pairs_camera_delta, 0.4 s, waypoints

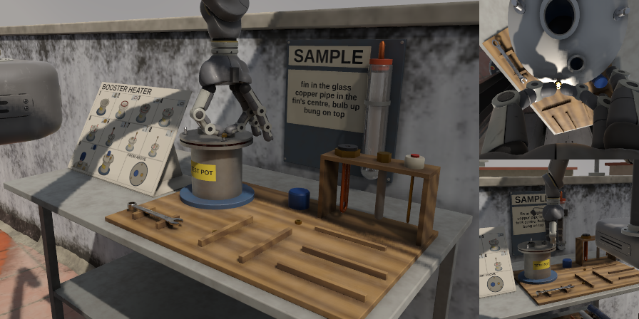R -34 -59 979, -1 97 26, 92 -10 38, 5, tips 0 -17 159, 30 95 176, 0 12 160, -30 96 176. Base. Camera 385, 0 -97 -26

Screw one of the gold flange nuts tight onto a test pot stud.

position x=+0 y=+5 z=+1 rotation rx=+0.2 ry=+5.6 rz=+1.2 grip=-5 thumb thumb_x=+0 thumb_y=+9 thumb_z=-6 index index_x=+0 index_y=+1 index_z=+0 middle middle_x=+0 middle_y=-14 middle_z=-8 ring ring_x=+0 ring_y=+0 ring_z=+0 | base forward=+0 left=+0 turn_left=+0.0
